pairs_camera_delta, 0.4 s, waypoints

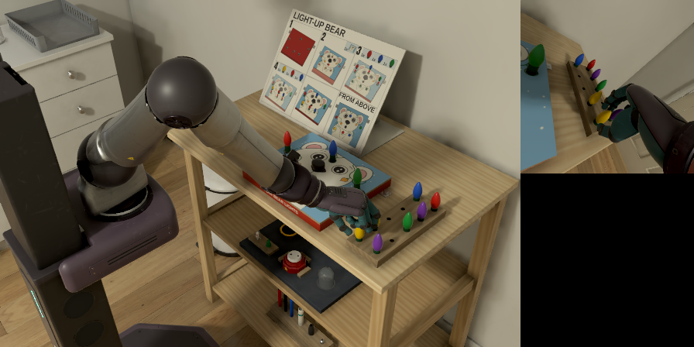R 211 115 1188, 37 76 54, 93 -29 -22, 28, tips 15 24 124, 23 68 125, 6 66 125, -10 40 66, -21 40 59. Base. Camera 876, -5 -80 -60

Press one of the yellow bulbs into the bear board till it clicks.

position x=+0 y=+3 z=+2 rotation rx=+0.0 ry=-0.1 rz=+0.0 grip=-12 thumb thumb_x=+0 thumb_y=+6 thumb_z=+0 index index_x=+0 index_y=-6 index_z=+0 middle middle_x=+0 middle_y=-9 middle_z=+0 ring ring_x=+0 ring_y=+0 ring_z=+0 little little_x=+0 little_y=+0 little_z=+0 | base forward=+0 left=+0 turn_left=+0.0
